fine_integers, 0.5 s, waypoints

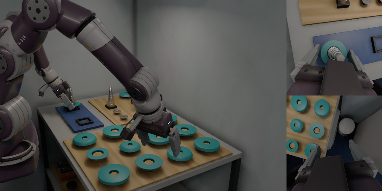R 432 -375 176, 37 17 -91, 42 -91 0, 94. L 405 407 43, 50 -18 -85, -33 -94 0, 94. Base. Camera 24 -967 579, 48 81 -33, 86 -51 1
43161,-37466,17569,-29195,-6408,-6292,9400,40499,40666,4327,28873,-4921,8299,9381,0,0,0

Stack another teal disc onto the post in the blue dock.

44543,-35070,19634,-28913,-6433,-6577,8300,41637,38392,10279,28771,-5518,8091,8981,-4,-4,1
